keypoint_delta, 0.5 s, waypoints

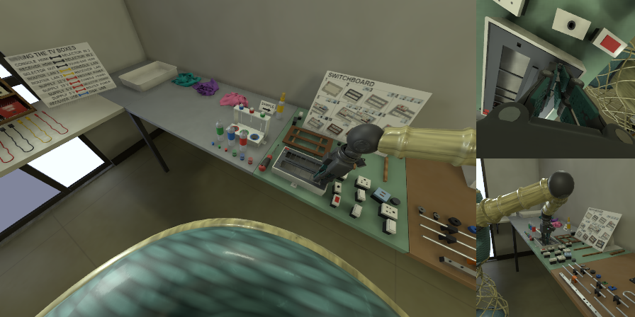R 334 545 342, -13 99 4, -36 0 -93, 7. Base. Camera 602, 0 77 63, 100 0 0

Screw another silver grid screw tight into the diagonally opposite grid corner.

R504500502528501498509501536 B500500500
